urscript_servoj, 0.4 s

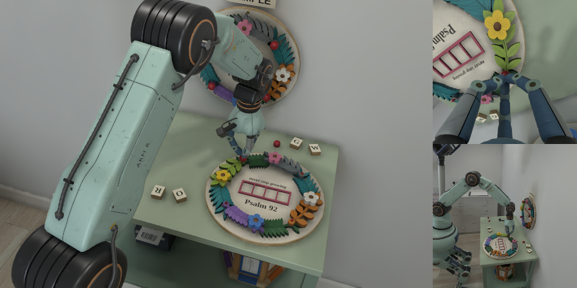R joints 14 34 89 3 48 -45, 516 -134 66, 0 -1 -100, 87 50 0, 1, tips 0 -6 148, 8 5 148, -8 5 148. Torso joints 231. Base. Camera -280 -272 812, 72 19 -67, 29 -96 4
servoj([0.2427, 0.5918, 1.5491, 0.0471, 0.8351, -0.7913])
rq_move(254)
set_thumb([0.000, -0.006, 0.148])
set_index([0.008, 0.005, 0.148])
set_middle([-0.008, 0.005, 0.148])
set_torso([0.231])
set_base([0.000, 0.000, 0.0000])

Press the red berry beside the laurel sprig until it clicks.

servoj([0.2427, 0.6091, 1.5459, 0.0477, 0.8216, -0.7922])
rq_move(255)
set_thumb([0.000, 0.001, 0.144])
set_index([0.000, 0.001, 0.143])
set_middle([-0.001, 0.001, 0.143])
set_base([0.000, 0.000, -0.0001])
